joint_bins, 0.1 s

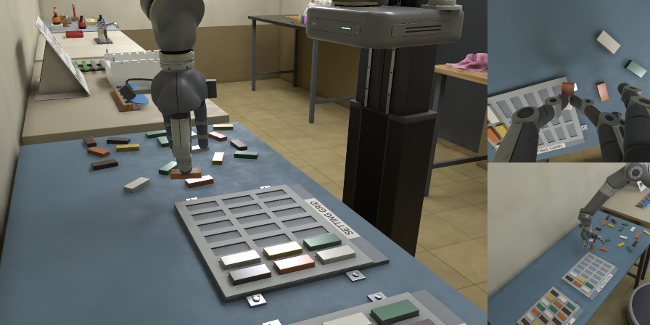R joints -18 51 2 92 -16 47 126, 606 184 98, -5 -4 -100, -43 -90 6, 1, tips 0 -13 176, 30 97 176, 0 12 178, -30 95 176. Torso joints 917. Base. Camera 900 965 419, -44 -82 -37, -88 47 0

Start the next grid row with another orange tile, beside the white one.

121 132 129 120 125 133 128 0 128 128 128 128 127 128 128 128 128 128 128 128 128 128 128 128
